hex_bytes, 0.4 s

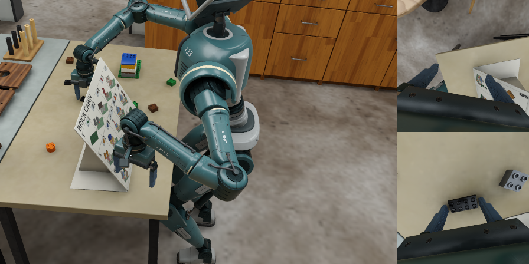R -373 1026 1389, 0 100 -1, 99 0 -13, 72. L -107 904 842, 1 100 0, -90 1 43, 110. Base. Camera 1802, 6 64 76, 100 -10 0

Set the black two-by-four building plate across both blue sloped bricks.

8008008138008008007F9800800800800800800000800800800
